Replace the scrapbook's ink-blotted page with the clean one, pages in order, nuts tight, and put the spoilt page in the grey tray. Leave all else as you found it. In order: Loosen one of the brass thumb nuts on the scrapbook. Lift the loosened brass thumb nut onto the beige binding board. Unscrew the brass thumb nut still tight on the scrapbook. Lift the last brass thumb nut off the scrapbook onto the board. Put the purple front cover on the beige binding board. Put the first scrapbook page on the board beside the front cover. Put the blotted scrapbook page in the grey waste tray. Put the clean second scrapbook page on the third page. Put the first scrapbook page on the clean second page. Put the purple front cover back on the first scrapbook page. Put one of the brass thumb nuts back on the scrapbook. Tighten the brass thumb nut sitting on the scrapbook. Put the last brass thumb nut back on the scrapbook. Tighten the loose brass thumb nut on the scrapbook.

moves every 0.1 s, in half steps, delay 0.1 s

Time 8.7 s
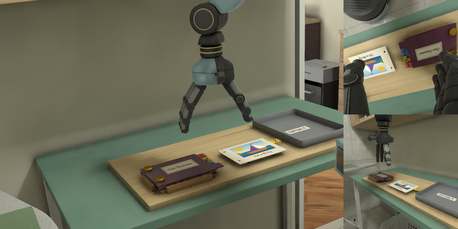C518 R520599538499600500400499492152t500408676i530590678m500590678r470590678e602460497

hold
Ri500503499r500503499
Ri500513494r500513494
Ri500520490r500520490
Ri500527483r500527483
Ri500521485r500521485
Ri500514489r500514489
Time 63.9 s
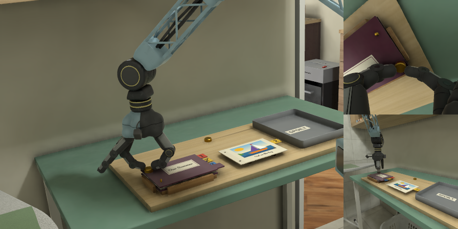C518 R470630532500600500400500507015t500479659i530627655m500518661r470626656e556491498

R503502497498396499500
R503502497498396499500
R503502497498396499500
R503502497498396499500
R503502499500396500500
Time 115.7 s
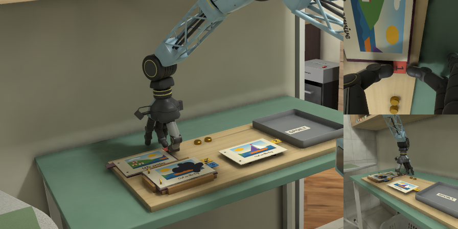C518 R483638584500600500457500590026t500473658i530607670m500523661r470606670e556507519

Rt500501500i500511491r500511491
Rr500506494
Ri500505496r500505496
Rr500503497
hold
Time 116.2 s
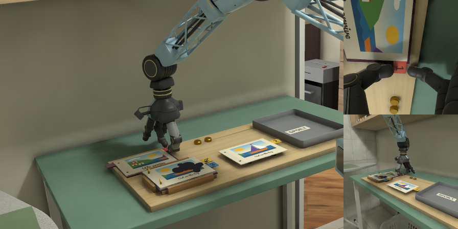C518 R483638584500600500457500590027t500474658i530622660m500524660r470620661e556507519

R502498501t500499500m500501500r500505496
R503480499t500497500m500503500r500503497
R504456495
R515442480r500505496
R529448462
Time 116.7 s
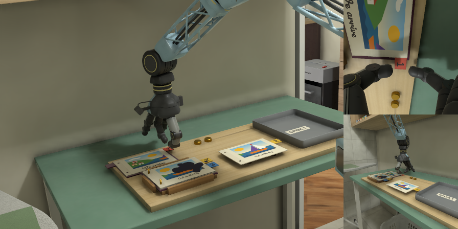C518 R484632583500600500457500590031t500472658i530625657m500526660r470618663e557504518

R549466436
R564482414r500505496
R574494401
R576498397r500501498
R574500401
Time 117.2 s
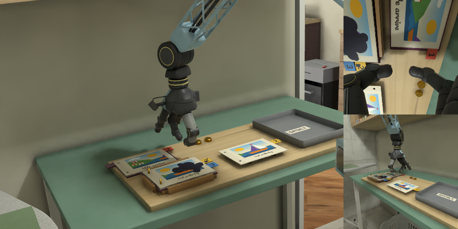C518 R498626565499600500457499590032t500471658i530625657m500527660r470625657e566486507

R569500408
R553506431
R532514455r500500501
R515514480
R505508493r500500501
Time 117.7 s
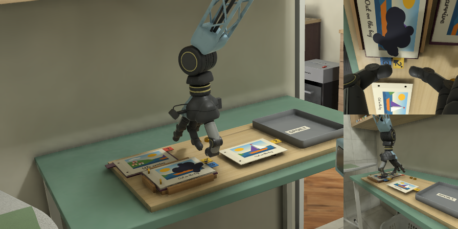C518 R511628547500600500457500590032t500471658i530625657m500527660r470625656e574475497

hold
hold
R501514503500498500500r500501499
R503526503
R503530503
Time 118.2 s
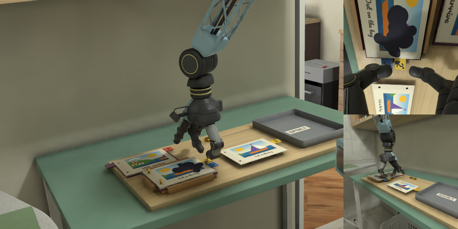C518 R512630546500600500457500590032t500471658i530625657m500527660r470623658e573475497

R501524503r500502498
R502514501
hold
hold
hold
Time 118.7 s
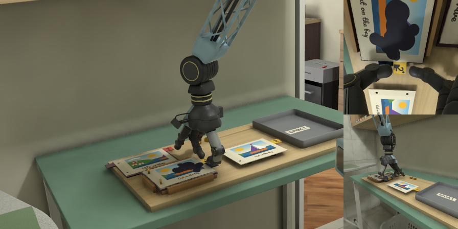C518 R512634547500600500456500590032t500471657i530625657m500527660r470623659e571478499

R500500500t500503501m500496500r500502498
Rt500504500m500495500
Rt500504500m500495500
R502500501t500504500m500495500
Rm500495500
Rt500503500m500495500
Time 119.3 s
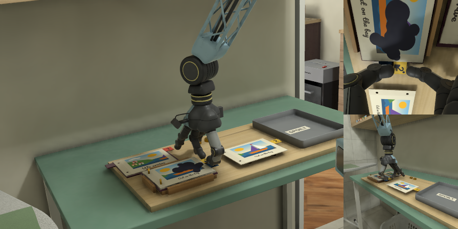C518 R512634547500600500457500590022t500475658i530625657m500520660r470622660e571478499

Rt500503500m500495500
R500500500t500502499i500499501m500495498r500502498
Rt500502498i500497503m500494497r500500499
Rt500505498i500496504m500492496r500499501
Rt500506498i500496504m500491496r500499501
Rt500506497i500497503
